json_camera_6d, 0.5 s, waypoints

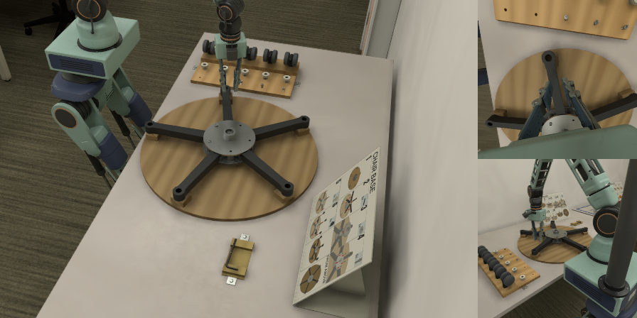R -30 -250 1698, -2 72 70, 99 -9 12, 26. Base. Camera 1116, 1 -71 -70
{"arm": {"position": [-0.030, -0.250, 1.698], "rotation": [-0.147, -0.691, 0.708, 0.989, -0.088, 0.119], "gripper": 0.026}, "base": [0.000, 0.000, 0.000]}

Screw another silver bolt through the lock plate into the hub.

{"arm": {"position": [-0.008, -0.306, 1.760], "rotation": [-0.721, -0.491, 0.488, 0.693, -0.494, 0.525], "gripper": 0.026}, "base": [0.000, 0.000, 0.000]}
